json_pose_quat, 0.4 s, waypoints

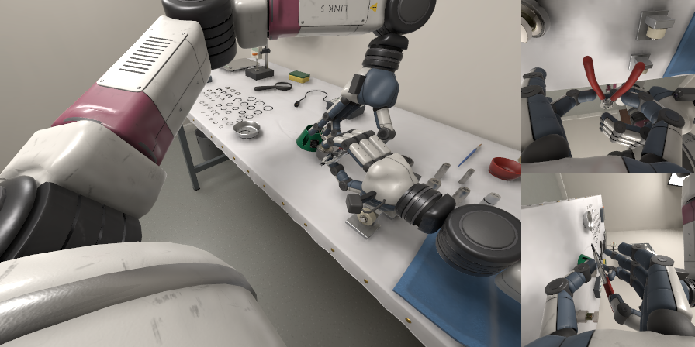R 553 255 132, 11 99 -6, 0 6 100, 31, tips 0 -26 145, 23 23 147, 0 23 147, -23 24 147. L 601 256 128, -30 -12 -95, -10 -98 15, 33, tips 0 27 129, 23 -90 138, 0 -23 131, -23 -93 137. Camera 228 67 386, 45 60 -66, 80 -60 0
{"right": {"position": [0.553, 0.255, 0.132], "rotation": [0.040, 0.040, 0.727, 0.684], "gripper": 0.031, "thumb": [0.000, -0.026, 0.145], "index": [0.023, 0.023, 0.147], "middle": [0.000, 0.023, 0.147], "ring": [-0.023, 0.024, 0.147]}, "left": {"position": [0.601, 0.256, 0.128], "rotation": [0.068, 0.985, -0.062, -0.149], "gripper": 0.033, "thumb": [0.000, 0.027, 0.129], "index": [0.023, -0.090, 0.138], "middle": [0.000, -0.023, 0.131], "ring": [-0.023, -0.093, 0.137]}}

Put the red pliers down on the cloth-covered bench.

{"right": {"gripper": 0.034, "thumb": [0.000, -0.027, 0.145], "index": [0.023, 0.025, 0.147], "middle": [0.000, 0.025, 0.147], "ring": [-0.023, 0.025, 0.147]}, "left": {"position": [0.601, 0.256, 0.130], "gripper": 0.018, "thumb": [0.000, 0.025, 0.128], "middle": [0.000, -0.020, 0.130], "ring": [-0.023, -0.095, 0.135]}}
